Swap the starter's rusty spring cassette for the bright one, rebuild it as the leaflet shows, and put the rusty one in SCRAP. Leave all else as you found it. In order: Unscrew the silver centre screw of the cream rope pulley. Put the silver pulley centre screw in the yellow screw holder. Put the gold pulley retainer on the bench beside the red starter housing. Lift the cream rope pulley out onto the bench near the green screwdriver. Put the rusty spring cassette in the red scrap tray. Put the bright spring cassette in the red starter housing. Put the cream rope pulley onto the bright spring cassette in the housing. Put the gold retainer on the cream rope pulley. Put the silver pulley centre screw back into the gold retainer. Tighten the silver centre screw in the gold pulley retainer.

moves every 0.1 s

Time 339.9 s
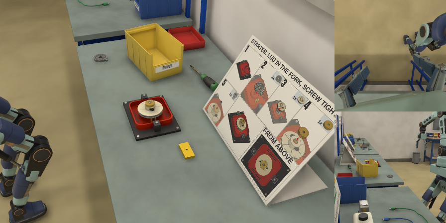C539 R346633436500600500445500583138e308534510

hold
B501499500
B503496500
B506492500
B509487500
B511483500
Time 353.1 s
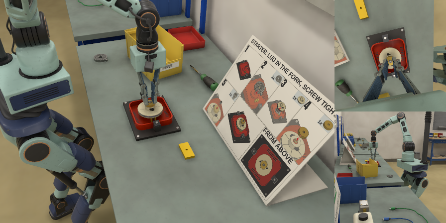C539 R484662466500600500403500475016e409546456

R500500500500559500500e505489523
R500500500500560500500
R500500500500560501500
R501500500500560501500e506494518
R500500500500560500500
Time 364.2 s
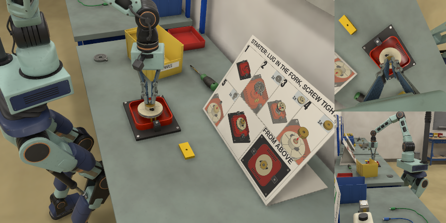C539 R484661466500600499400500492009e410544462

R500499500500440500500
R500499500500440499500e493514474
R500499500501440499500
R500499500501445500500
R500499500500465500500
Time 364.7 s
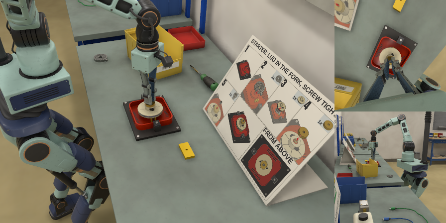C539 R484661466500600500457500410009e407551449

R500499500500486500507
hold
R500499500500501500500
hold
hold
hold
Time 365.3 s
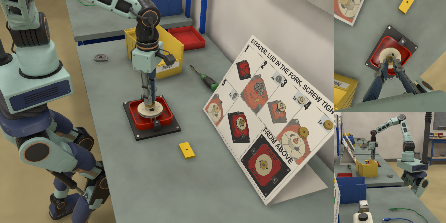C539 R484661466500600500462500408017e407552447

hold
hold
R500500500501525500500
R500501500501550500500
R500500500500560500500e504484525
R500500500500559500500
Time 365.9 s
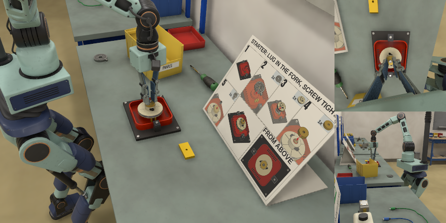C539 R484661466500600500411500454017e408547455

R499500500500560501500
R500500500500561501500
R501500500499560500500e505491521
R500500500500559500500
R499500500500560500500
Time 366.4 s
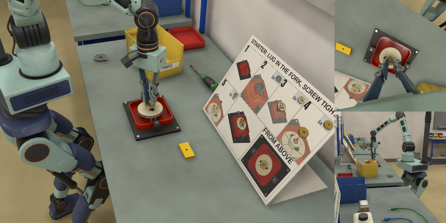C539 R484661466500600500420500560017e411542467

R500499500500561500500
R500500500500560501500
R500500500500559501500e505497511
R500500500500559500500
R500500500500561500500
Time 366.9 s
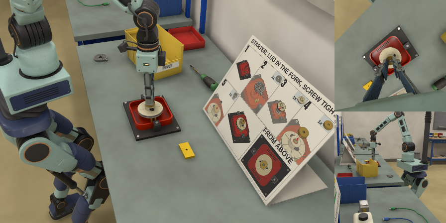C539 R484661466500600500520500598017e414539475

R500500500500561500500
R500500500500560500500
R500500500500560500500e503498509
R500500500500559500500
R500500500500560500500
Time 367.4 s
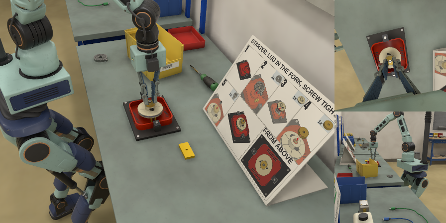C539 R484661466500600500597500525017e416538481

R500500501500560501500
R500500500500560501500e503500507
R500500499500560500500
R500500499500560500500
R500500501500555500500
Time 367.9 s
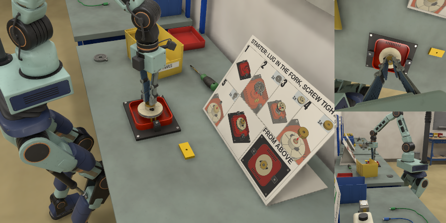C539 R484661466500600501565500424017e418537486

R500500500499536500500
R500500500499514500491
R500500500500502500500
hold
hold
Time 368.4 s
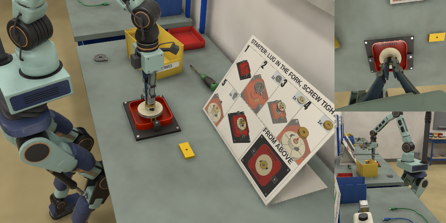C539 R484661466500600500547500411010e418537488

R500500500500474500500
R500500500500449500497e497500490
R500500500500440500500
R500500499500440500500
R500499499500440500500
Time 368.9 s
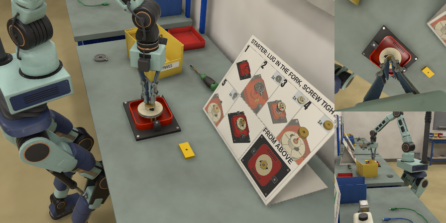C539 R484661466500600500599500485009e417537484

R500499499500441500500e496502489
R500499500500440500500
R500499500500440500500
R500499499500440500500
R500499499501440500500e496502487
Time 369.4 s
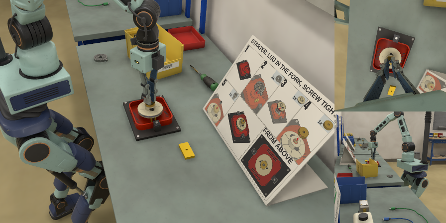C539 R484661466500600500557500583009e415538479

R500499499500439500500
R500499500500441499500
R500499500500441500500e495503486
R500499500500439500500
R500499500500440500500
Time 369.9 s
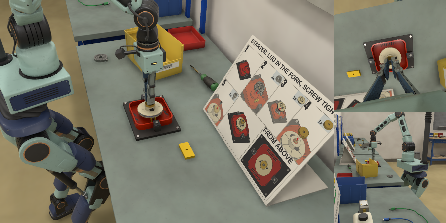C539 R484661466500600500451500587009e413540472

R500499500500440500500
R500499500500440500500e494507480
R500499500500441500500
R500499500501440500500
R500499500501440500500
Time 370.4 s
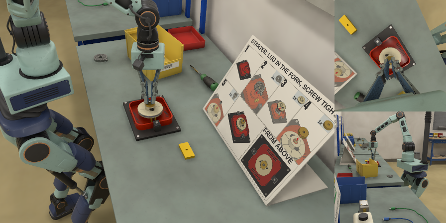C539 R484661466500600500400500492009e410544462

R500499500501441499500e493512476
R500499500500440499500
R500499500500439500500
R500499500500444500500e495517474
R500499500501465500500
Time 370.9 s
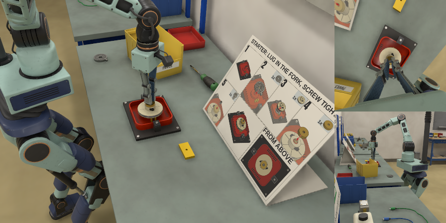C539 R484661466500600500457500410009e408551449

R500499500501487499507
hold
R500499500500501500500
hold
hold
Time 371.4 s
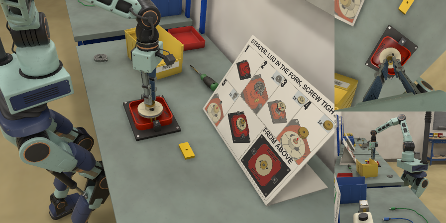C539 R484661466500600500461500408017e407552447

hold
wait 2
R499500500500525500500
R499500500500550500500
R500500501500560500500
R501500500500560500500
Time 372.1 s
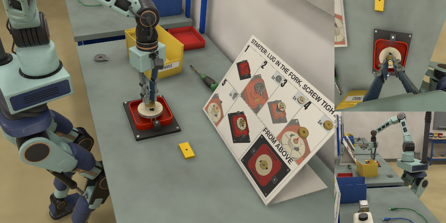C539 R484661466500600500417500444017e408547455

R500500499500560500500e505489522
R500500500500560500500
R500500500500561500500
R500499500500560501500
R500500500500559500500e505494516
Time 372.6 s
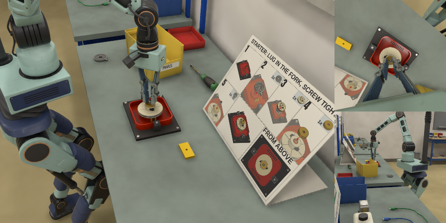C539 R484661466500600500414500551017e411541468

R500500500500560500500
R500500500500560500500
R501500500500560500500
R500500500500560500500
R499500500500560500500e503498510
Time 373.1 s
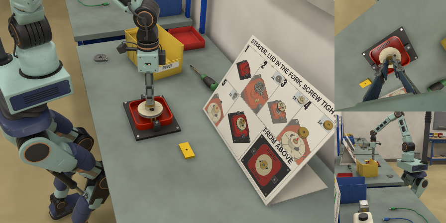C539 R484661466500600500509500600017e414539476

R500500500500560500500
R500500499500560500500
R500500500500560500500
R500500500500560500500
R500500500500560500500
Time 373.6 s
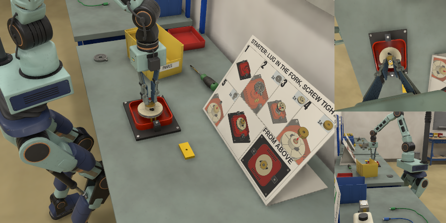C539 R484661466500600500594500535017e416538482

R500500500500560500500e502500506
R500500500500560500500
R500500500500560500500
R500500501500561500500
R500500500500555500500
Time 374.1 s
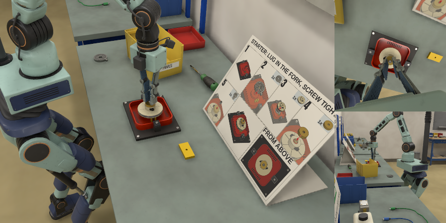C539 R484661466500600500572500430017e417537487

R500500500500535500500
R500500500500515500491
R500500500500502500500
R500500500
hold
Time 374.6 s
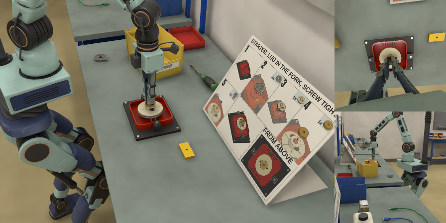C539 R484661466500600500547500412010e418537488

hold
R500500500500499500497
hold
hold
R500500500500475500500
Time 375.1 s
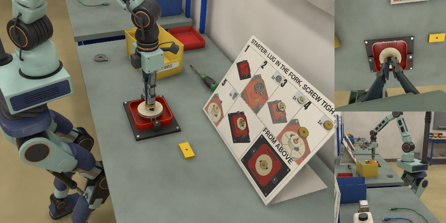C539 R484661466500600500548500412009e418537488

R500499500500450500500e497500490
R500499500500441500500
R500499500500440500500
R500499500500441500500
R500499500500439500500
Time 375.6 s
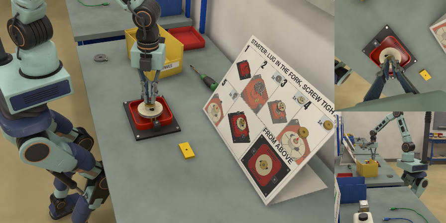C539 R484661466500600500600500495009e417537484

R500499499501439500500e495502488
R500499499501440500500
R500499500500440500500
R500499500500441499500
R500499500500440500500e495502486
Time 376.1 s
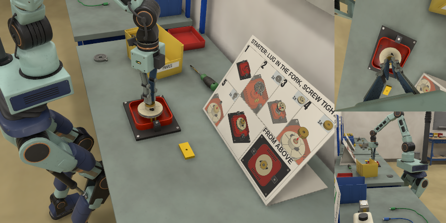C539 R484661466500600500547500588009e415538479

R500499500500440500500
R500499500500440500500
R500499500500440500500
R500499500500440500500
R500499500501439500500e494506481
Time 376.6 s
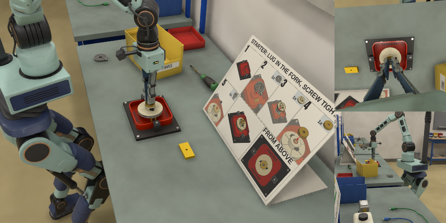C539 R484661466500600499441500581009e413540472

R500499500501440500500
R500499500500440500500
R500499500500440499500e494508479
R500499500500440499500
R500499500501440500500
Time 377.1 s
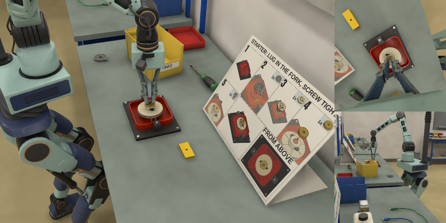C539 R484661466500600499402500481009e409544460

R500499500500441500500e494515474
R500499500500439500500
R500499500500444499500
R500499500501465500500
R500499500501486500507
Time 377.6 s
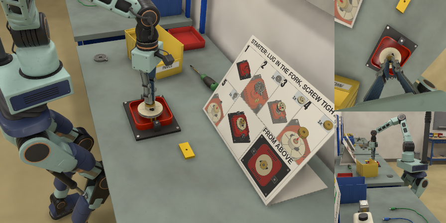C539 R484661466500600500460500408009e407552448

hold
R500500500500501500500
hold
R500500500500501500500
hold
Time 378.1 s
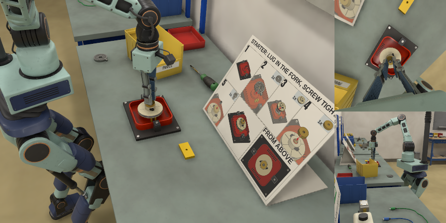C539 R484661466500600500461500408016e407552448

hold
hold
hold
R500500500500525500500
R500501500500550500500
R500500501500559500500
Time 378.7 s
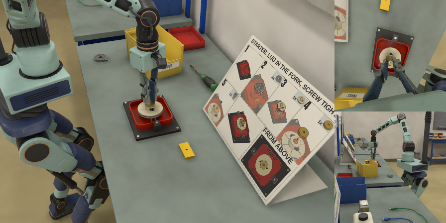C539 R484661466500600500424500435016e408548453

R500500500500560500500e505486523
R500499500500560500500
R500500500500560500500
R500500500500560500500
R500500500500560501500e505494518
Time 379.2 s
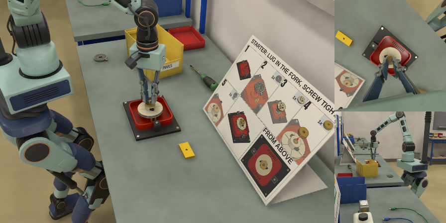C539 R484661466500600500409500541016e411542466

R500500500500559500500
R500500500500560500500
R500499500500559500500
R500500500500559500500e504496512
R500500500500560500500
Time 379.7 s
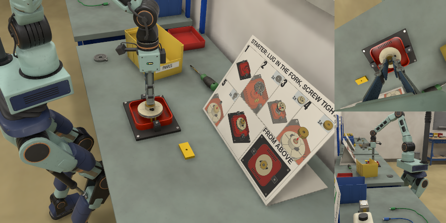C539 R484661466500600500498500600016e413539475

R500500499500561501500
R500500500500560500500
R500500500500560500500
R500500500500559500500e502499508
R500500500500560500500
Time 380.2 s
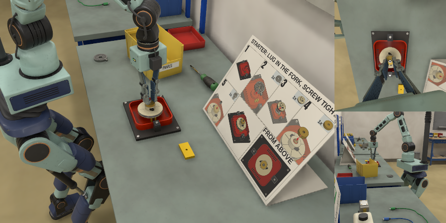C539 R484661466500600500589500545016e415538481

R500500500500560500500
R500500500500559500500
R500500500500559500500
R500500500500561500500e502499506
R500500500500560500500
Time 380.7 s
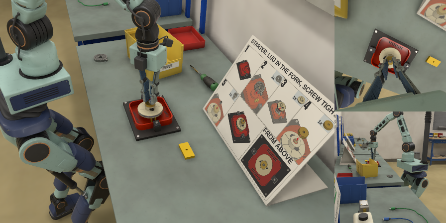C539 R484661466500600500579500439016e417537486

R500500500500555500500
R500500501500535500500
R500500500500514500491
hold
R500500500500499500500
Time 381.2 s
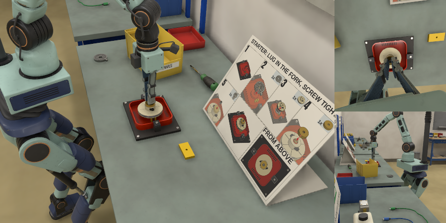C539 R484661466500600501546500411010e418537488

hold
hold
R500500500500500500497
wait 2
R500500500500475500500
R500500500500450500500
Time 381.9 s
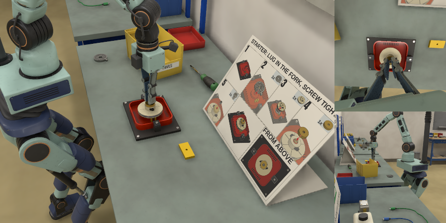C539 R484661466500600500567500426009e418537488

R500500499500440500500e497501490
R500500499500440500500
R500500499500439500500
R500500499500439500500
R500500499500439500500e496501489
